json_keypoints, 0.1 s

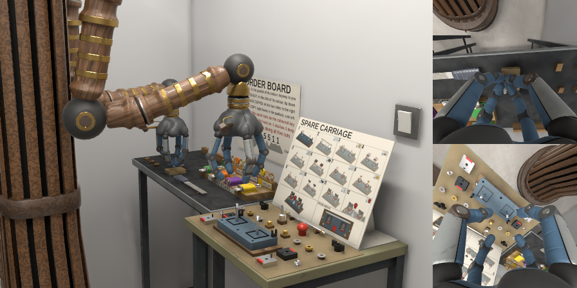R 374 -303 185, 0 0 -100, 10 100 0, 78, tips 0 -49 179, 49 0 179, 0 48 179, -48 0 179. L 462 341 52, 1 -2 -100, -65 76 -2, 10, tips 0 15 179, 17 1 180, 0 -15 180, -16 1 180. Base. Camera -354 -1538 598, 46 86 -23, 88 -47 0
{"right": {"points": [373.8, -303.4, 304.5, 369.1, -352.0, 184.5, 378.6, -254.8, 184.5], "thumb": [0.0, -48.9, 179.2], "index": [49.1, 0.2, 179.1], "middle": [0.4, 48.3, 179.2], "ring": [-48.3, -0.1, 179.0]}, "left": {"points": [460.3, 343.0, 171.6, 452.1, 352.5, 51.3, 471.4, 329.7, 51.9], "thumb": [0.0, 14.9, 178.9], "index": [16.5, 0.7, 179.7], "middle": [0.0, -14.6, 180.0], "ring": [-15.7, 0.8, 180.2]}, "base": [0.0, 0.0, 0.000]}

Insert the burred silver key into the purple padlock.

{"right": {"points": [373.8, -303.5, 304.4, 369.0, -352.4, 184.4, 378.6, -254.5, 184.5], "thumb": [0.0, -48.8, 179.1], "index": [49.0, 0.2, 179.2], "middle": [0.4, 48.6, 179.3], "ring": [-48.3, 0.0, 179.2]}, "left": {"points": [460.4, 304.1, 174.5, 455.1, 309.7, 54.4, 468.2, 294.6, 54.8], "thumb": [0.0, 10.9, 176.6], "index": [8.5, 0.1, 175.7], "middle": [-0.1, -5.9, 175.6], "ring": [-7.1, 0.3, 176.0]}, "base": [0.0, -0.1, 0.000]}
